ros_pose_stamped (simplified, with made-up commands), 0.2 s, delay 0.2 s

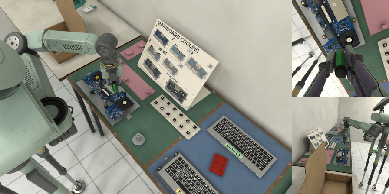R 522 60 180, 0 -1 -100, 90 -43 0, 20. Base. Camera 223 -519 974, 38 45 -81, 77 -64 0
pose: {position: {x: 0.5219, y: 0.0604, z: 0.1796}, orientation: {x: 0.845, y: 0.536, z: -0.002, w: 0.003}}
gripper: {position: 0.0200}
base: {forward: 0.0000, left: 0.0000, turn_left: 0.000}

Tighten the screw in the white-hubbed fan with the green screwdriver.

pose: {position: {x: 0.5267, y: 0.0845, z: 0.1543}, orientation: {x: 0.620, y: 0.785, z: 0.000, w: 0.001}}
gripper: {position: 0.0000}
base: {forward: 0.0001, left: 0.0000, turn_left: 0.000}
